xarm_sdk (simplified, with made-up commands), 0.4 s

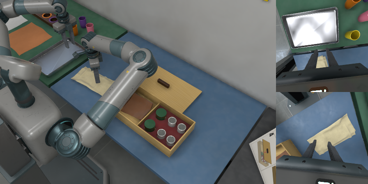R 467 73 90, 0 0 -100, 58 82 0, 50. L 522 355 142, 0 -1 -100, 100 0 0, 35. Base. Camera -131 -754 1153, 48 42 -77, 65 -76 -1
right.set_servo_cartesian([467.1, 73.4, 90.0, -179.7, -0.1, 144.7])
right.set_gripper_position(334)
left.set_servo_cartesian([522.3, 354.8, 141.6, -179.7, 0.3, 90.3])
left.set_gripper_position(234)
base.move(0.0, 0.0, 0.0)

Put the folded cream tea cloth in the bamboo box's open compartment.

right.set_servo_cartesian([477.3, 99.3, 89.7, -180.0, 0.1, 164.8])
left.set_servo_cartesian([523.7, 356.0, 141.8, -180.1, -0.1, 90.2])
base.move(0.0, -0.1, 0.0)
